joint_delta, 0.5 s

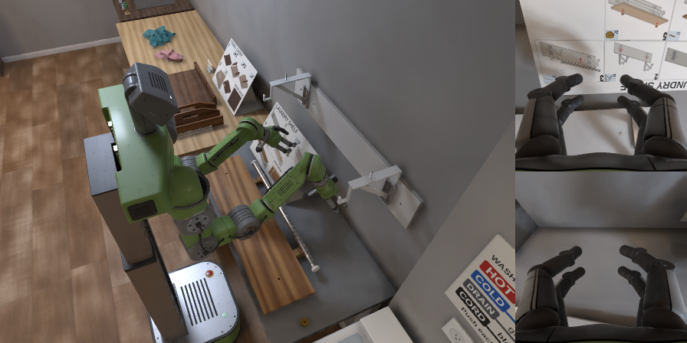R joints -8 2 68 56 27 -121 -43, 642 -178 1031, 48 -18 -86, 8 98 -16, 54, tips 19 -35 147, 18 35 146, -18 35 147, -18 -35 147. L joints -9 -26 71 86 17 -97 -54, 600 171 1071, 78 9 -62, -6 100 7, 53, tips 19 35 146, 18 -35 146, -18 -35 147, -18 35 147. Torso joints 709. Base. Camera 18 -852 2144, 27 62 -74, 92 -39 0

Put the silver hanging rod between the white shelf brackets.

R478390542478495482838501t500500500i500500501m500500501r500500500 L469441567481461375933499t500501500i500500500m500500499r500500499 B500500500
